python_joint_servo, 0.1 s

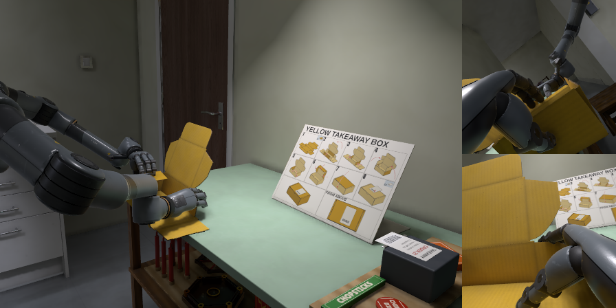R joints 26 66 -55 111 144 26 -26, 590 -145 834, 46 70 -55, 88 -31 35, 94, tips 19 -6 124, 29 108 123, 6 101 125, -17 99 121. L joints 55 55 -87 73 1 62 56, 540 71 872, -6 -67 -74, 5 74 -68, 54, tips 18 -10 123, 27 -80 125, 6 -81 124, -15 -78 121. Torso joints 632. Base. Camera 54 -1101 1261, 59 78 -23, 80 -60 2
right.servo_j([0.458, 1.145, -0.961, 1.934, 2.518, 0.448, -0.460])
right.gripper.move(0.094)
right.move_thumb(0.019, -0.006, 0.124)
right.move_index(0.029, 0.108, 0.123)
right.move_middle(0.006, 0.101, 0.125)
right.move_ring(-0.017, 0.099, 0.121)
left.servo_j([0.962, 0.954, -1.524, 1.274, 0.018, 1.082, 0.980])
left.gripper.move(0.054)
left.move_thumb(0.018, -0.010, 0.123)
left.move_index(0.027, -0.080, 0.125)
left.move_middle(0.006, -0.081, 0.124)
left.move_ring(-0.015, -0.078, 0.121)
torso.move(0.632)
base.move(0.000, 0.000, 0.000)

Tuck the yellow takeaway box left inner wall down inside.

right.servo_j([0.452, 1.129, -0.966, 1.920, 2.510, 0.440, -0.455])
right.move_thumb(0.017, -0.009, 0.123)
right.move_index(0.029, 0.105, 0.124)
right.move_middle(0.006, 0.102, 0.125)
right.move_ring(-0.018, 0.099, 0.121)
left.servo_j([0.958, 0.942, -1.515, 1.269, 0.029, 1.083, 0.974])
left.gripper.move(0.057)
left.move_thumb(0.017, -0.010, 0.123)
left.move_index(0.027, -0.087, 0.125)
left.move_middle(0.006, -0.087, 0.124)
left.move_ring(-0.016, -0.085, 0.121)
base.move(0.000, 0.000, -0.001)
